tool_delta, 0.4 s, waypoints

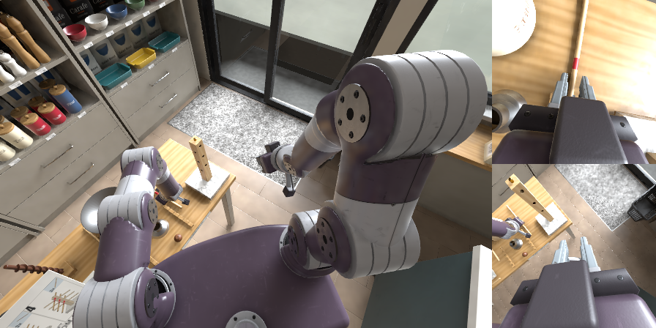R 59 569 373, -28 80 53, 89 0 46, 26. L -394 939 408, -50 82 28, 49 0 87, 26. Base. Camera 971, 0 85 53, 100 0 0

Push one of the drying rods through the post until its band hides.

R500500500 L493500509499500500500 B500500500
